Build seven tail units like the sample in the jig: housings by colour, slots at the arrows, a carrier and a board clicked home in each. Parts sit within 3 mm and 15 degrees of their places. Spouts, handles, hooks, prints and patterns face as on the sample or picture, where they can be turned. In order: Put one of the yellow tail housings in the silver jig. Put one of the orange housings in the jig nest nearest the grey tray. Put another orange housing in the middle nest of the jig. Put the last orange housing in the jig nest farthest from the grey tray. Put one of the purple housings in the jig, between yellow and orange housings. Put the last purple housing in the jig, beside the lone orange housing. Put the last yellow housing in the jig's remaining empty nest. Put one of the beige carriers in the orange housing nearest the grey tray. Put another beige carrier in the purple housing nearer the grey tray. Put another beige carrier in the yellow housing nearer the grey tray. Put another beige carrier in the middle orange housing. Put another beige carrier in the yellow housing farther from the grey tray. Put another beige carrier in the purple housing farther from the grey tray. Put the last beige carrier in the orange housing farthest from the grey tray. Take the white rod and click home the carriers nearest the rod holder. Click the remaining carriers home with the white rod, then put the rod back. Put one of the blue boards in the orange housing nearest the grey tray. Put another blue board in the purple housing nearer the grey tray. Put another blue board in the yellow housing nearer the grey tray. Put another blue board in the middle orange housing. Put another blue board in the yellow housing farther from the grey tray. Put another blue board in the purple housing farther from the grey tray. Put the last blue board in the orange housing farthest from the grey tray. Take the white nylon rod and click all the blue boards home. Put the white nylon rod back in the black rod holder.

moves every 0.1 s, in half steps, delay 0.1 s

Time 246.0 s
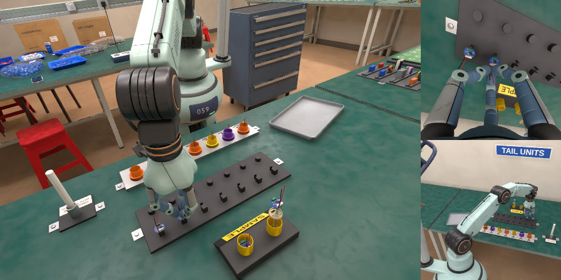C535 R476594327500600500594500533001t500491646i507504647m493504647e479505410

R500484500i498499499
R498468502
R496458511
R490458522
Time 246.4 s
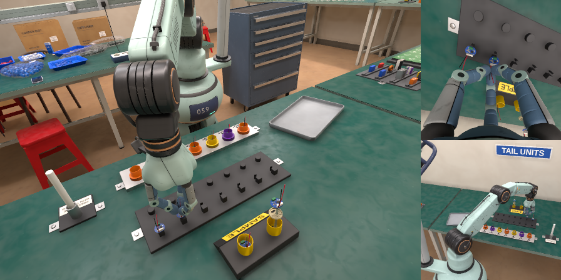C535 R476591327500600500594500533001t500491647i507504647m493504647e479504411

R480474546500498498500
R471492568498498498500
R461500590498498498500
R457502603498498498500
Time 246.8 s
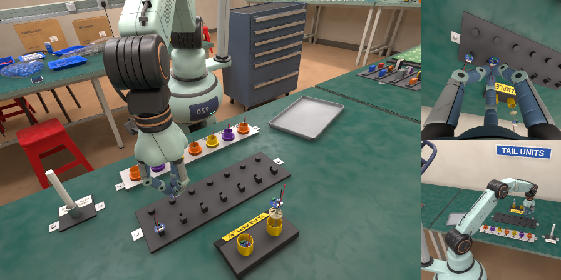C535 R472585337501600498594500534001t500491647i507504647m493504647e477490418

R459502601
R465502587500498500500
R473504566500498498500
R482506546
